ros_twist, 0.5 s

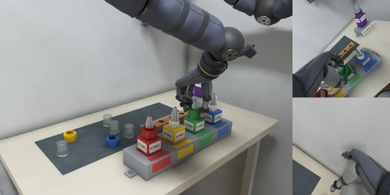R 681 -189 314, 0 0 -100, 100 0 0, 96, tips 15 -12 123, 21 106 124, 4 106 125, -13 107 122, -28 104 102. L 387 -46 102, -1 0 -100, -97 25 1, 44, tips 15 -17 124, 23 -76 126, 6 -76 126, -10 -40 66, -21 -39 60. Camera 21 504 374, 67 -66 -34, -70 -72 0

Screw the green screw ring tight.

right_twist: {linear: {x: 0.000, y: 0.000, z: 0.000}, angular: {x: 0.00, y: 0.00, z: 0.00}}
right_gripper: {position: 0.096}
right_thumb: {thumb_x: 0.000, thumb_y: 0.000, thumb_z: 0.000}
right_index: {index_x: 0.000, index_y: 0.000, index_z: 0.000}
right_middle: {middle_x: 0.000, middle_y: 0.000, middle_z: 0.000}
right_ring: {ring_x: 0.000, ring_y: 0.000, ring_z: 0.000}
right_little: {little_x: 0.000, little_y: 0.000, little_z: 0.000}
left_twist: {linear: {x: -0.001, y: 0.002, z: 0.000}, angular: {x: 0.00, y: 0.00, z: 1.38}}
left_gripper: {position: 0.044}
left_thumb: {thumb_x: 0.000, thumb_y: 0.000, thumb_z: 0.000}
left_index: {index_x: 0.000, index_y: 0.000, index_z: 0.000}
left_middle: {middle_x: 0.000, middle_y: 0.000, middle_z: 0.000}
left_ring: {ring_x: 0.000, ring_y: 0.000, ring_z: 0.000}
left_little: {little_x: 0.000, little_y: 0.000, little_z: 0.000}
